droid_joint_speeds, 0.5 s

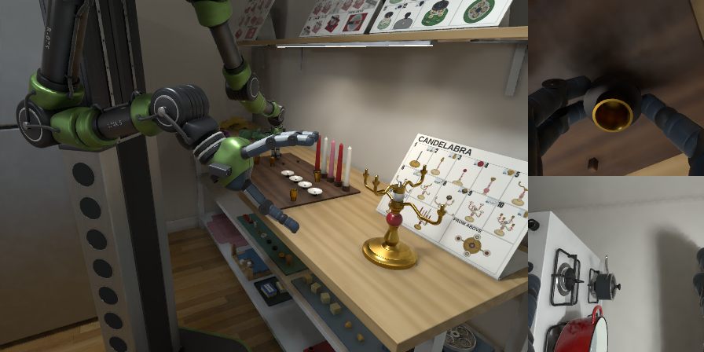R joints 10 -36 141 0 -63 0, 436 -284 343, 97 -18 -14, 14 -2 99, 126, tips 0 -75 146, 12 74 147, -12 74 147. L joints 81 29 44 -14 -34 -159, 164 815 44, 0 0 -100, -5 100 0, 39, tips 0 28 145, 12 -29 147, -12 -29 146. Torso joints 816. Base. Camera 504 -754 535, -23 90 -36, 97 25 0

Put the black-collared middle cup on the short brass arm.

[0.00, 0.00, 0.00, 0.00, 0.00, 0.00, 0.00, 0.000, 0.000, 0.000, 0.000, 0.000, 0.000, 0.000, 0.000, 0.000, 0.00, -0.04, 0.14, 0.03, -0.10, -0.04, 0.80, 0.000, 0.000, 0.000, 0.000, 0.000, 0.000, 0.000, 0.000, 0.000, 0.000, 0.000, 0.000, 0.000]
